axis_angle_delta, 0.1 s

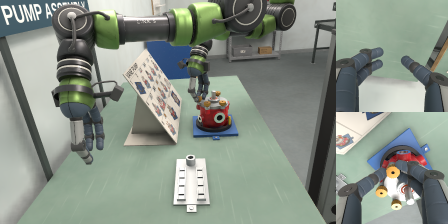R 410 98 978, -1 0 -100, -37 -93 0, 15, tips 0 -17 145, 12 14 146, -12 15 146. L 560 586 1053, 0 0 -100, -27 96 0, 30, tips 0 24 145, 12 -23 147, -12 -23 146. Base. Camera 280 959 1319, 26 -87 -41, -97 -24 -9

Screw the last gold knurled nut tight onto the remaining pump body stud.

right position: -0.2 0.0 0.0; rotation: -0.01 -0.02 1.00 25.2; gripper: 1.9; thumb: 0.0 -0.3 0.0; index: 0.0 0.3 0.0; middle: 0.0 0.2 0.0
left position: 0.0 0.0 0.0; thumb: 0.0 0.0 0.0; index: 0.0 0.0 0.0; middle: 0.0 0.0 0.0
base: 0.0 0.0 0.0
